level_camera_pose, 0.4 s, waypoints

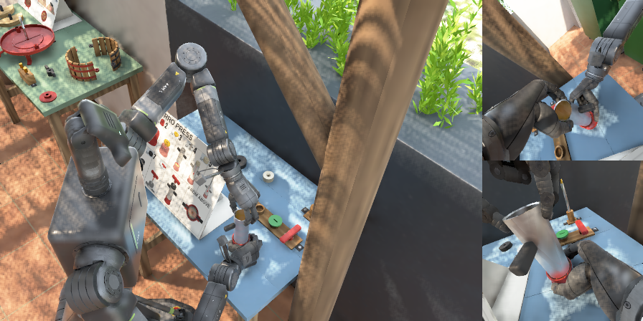R 26 1323 854, -23 58 78, 96 1 28, 52, tips 15 15 124, 23 82 125, 6 82 125, -10 42 56, -22 41 51. L 26 1186 857, 0 100 0, -70 0 72, 41, tips 16 -18 124, 24 -75 126, 6 -75 125, -10 -43 56, -22 -42 51. Base. Camera 1352, 2 74 68, 100 -2 0
R507831463477558578596501528052t500500500i500500500m500500500r500500500l500500500 L506796464500600500430500572041t500500500i500500500m500500500r500500500l500500500 B500500500

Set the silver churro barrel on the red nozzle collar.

R507831463476558578596501528037t502535490i499482497m500481495r500499501 L506797464500600500464500593026t500480496i499512498m500511497
